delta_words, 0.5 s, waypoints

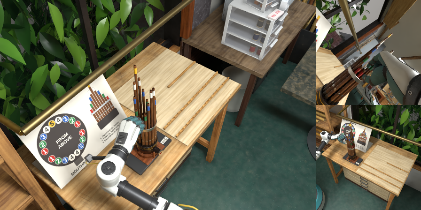R -71 869 641, 48 56 68, 2 -78 63, 13, tips 15 27 124, 16 67 126, 6 43 74, -10 40 66, -21 39 60. Base. Camera 1136, 0 76 65, 100 0 0

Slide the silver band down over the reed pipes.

R right 10 down 14 away 17 tipaway 0 close 1t500500500i500500500m500500500r500500499l500500500 B500500500
